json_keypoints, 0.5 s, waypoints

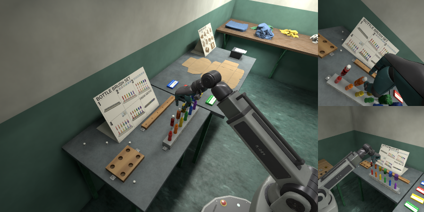R 634 -82 256, 0 0 -100, 100 2 0, 8, tips 15 28 122, 15 67 123, 6 36 86, -8 32 76, -18 32 69. Base. Camera 353 583 874, 39 -64 -66, -82 -57 6
{"arm": {"points": [634.6, -81.5, 376.4, 620.3, -82.2, 256.4, 648.5, -81.6, 256.4], "thumb": [15.0, 28.0, 121.7], "index": [15.1, 66.9, 122.8], "middle": [5.9, 35.6, 86.5], "ring": [-8.3, 31.7, 76.5], "little": [-18.2, 31.8, 68.7]}, "base": [0.0, 0.0, 0.000]}

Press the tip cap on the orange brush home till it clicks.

{"arm": {"points": [635.5, -84.7, 379.6, 623.3, -84.9, 259.6, 647.0, -84.4, 259.6], "thumb": [14.9, 32.0, 122.7], "index": [17.1, 63.0, 122.8], "middle": [5.8, 35.9, 86.8], "ring": [-8.3, 31.4, 77.8], "little": [-17.9, 32.4, 69.9]}, "base": [-0.2, 0.4, 0.000]}
